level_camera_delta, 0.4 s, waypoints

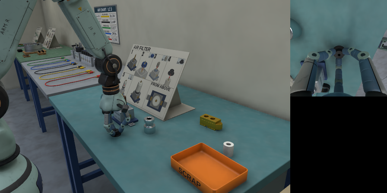R -134 417 773, 0 100 0, -100 0 -9, 20, tips 0 -17 146, 17 10 146, -15 9 146. Base. Camera 439, -2 35 94, 100 6 0

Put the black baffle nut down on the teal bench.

R500502500500500500486t501511494i484491491m513493493 B500500500
